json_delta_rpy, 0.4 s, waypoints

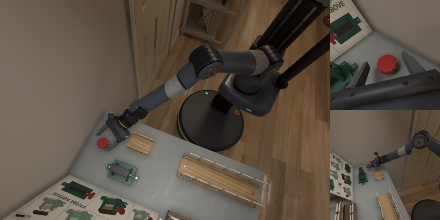R 736 -405 44, 81 -29 -50, -33 -94 0, 78. Camera 782 -117 859, -38 -17 -91, -57 82 9

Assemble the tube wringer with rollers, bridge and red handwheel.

{"arm": {"position": {"x": 6.4, "y": -2.6, "z": -19.3}, "rotation": {"roll": -0.3, "pitch": 0.3, "yaw": 0.0}}}
